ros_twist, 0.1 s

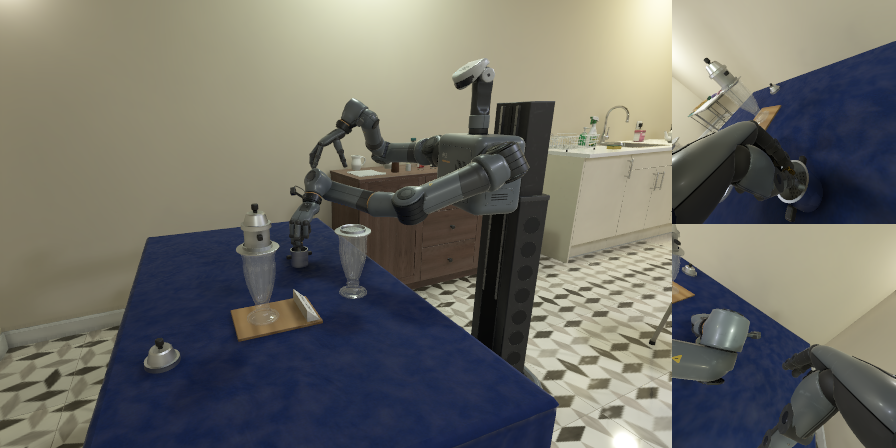R 519 -220 1050, 0 0 -100, 100 0 0, 96, tips 17 -13 122, 29 106 124, 6 107 125, -18 107 121. L 665 13 830, 7 4 -100, -49 -87 -7, 0, tips 17 -40 124, 24 -57 125, 6 -56 124, -14 -43 56. Base. Camera 758 1176 1232, -18 -94 -28, -98 19 -1

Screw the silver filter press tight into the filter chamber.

right_twist: {linear: {x: 0.000, y: 0.000, z: 0.000}, angular: {x: 0.00, y: 0.00, z: 0.00}}
right_gripper: {position: 0.096}
right_thumb: {thumb_x: 0.000, thumb_y: 0.000, thumb_z: 0.000}
right_index: {index_x: 0.000, index_y: 0.000, index_z: 0.000}
right_middle: {middle_x: 0.000, middle_y: 0.000, middle_z: 0.000}
right_ring: {ring_x: 0.000, ring_y: 0.000, ring_z: 0.000}
left_twist: {linear: {x: -0.002, y: 0.003, z: -0.038}, angular: {x: -0.04, y: -0.04, z: -0.34}}
left_gripper: {position: 0.000}
left_thumb: {thumb_x: 0.000, thumb_y: 0.000, thumb_z: 0.000}
left_index: {index_x: 0.000, index_y: 0.000, index_z: 0.000}
left_middle: {middle_x: 0.000, middle_y: 0.000, middle_z: 0.000}
left_ring: {ring_x: 0.000, ring_y: 0.000, ring_z: 0.000}
cmd_vel: {linear: {x: 0.000, y: 0.000}, angular: {z: 0.00}}
